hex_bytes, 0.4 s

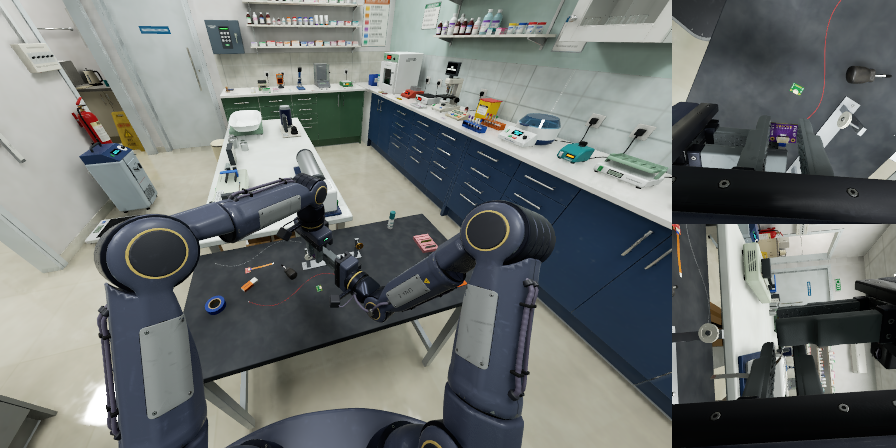R -36 504 464, -67 0 74, 0 -100 0, 16. L -62 495 451, 1 100 1, -67 0 74, 25. Base. Camera 1540, 0 64 77, 100 0 0

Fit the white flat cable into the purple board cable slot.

802804770800800800DAB800800800800800800FFD800800800
